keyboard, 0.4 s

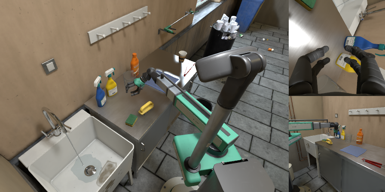R -94 978 1010, -69 71 -17, -71 -70 -5, 39, tips 18 -28 146, 18 28 147, -18 28 147, -18 -28 147. Camera 1472, 2 71 70, 100 -3 0

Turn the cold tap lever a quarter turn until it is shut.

> a56 r12 s75 k2 e1 j4
